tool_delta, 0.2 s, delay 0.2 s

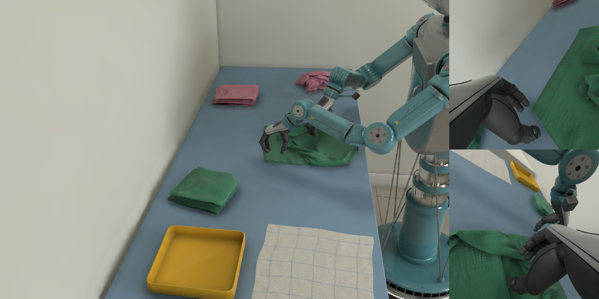R 338 875 1567, 0 100 0, -82 0 -57, 43, tips 15 18 124, 21 76 125, 4 76 125. L 156 907 1492, 0 100 0, 91 0 -42, 39, tips 15 -20 124, 21 -74 125, 4 -74 125. Base. Camera 966, -2 52 86, 100 4 0

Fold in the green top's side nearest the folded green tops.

R569490516500500511501t500500500i500500500m500501500 L507502508500500482500t500500500i500500500m500500500 B500500500
